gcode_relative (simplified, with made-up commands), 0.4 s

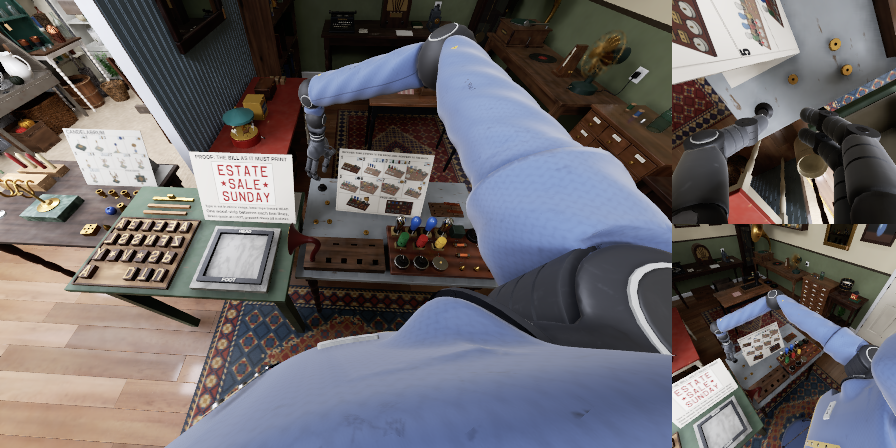R 913 -237 172, -2 0 -100, -55 83 1, 40, tips 0 -32 176, 15 30 178, -15 31 178. Base. Head -20 54. Camera 127 -30 895, 54 -20 -82, -34 -94 0

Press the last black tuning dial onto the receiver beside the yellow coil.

G91 G1 X47.4 Y-19.7 Z-67.8 A0.0 B-0.4 C-11.0 S40.0
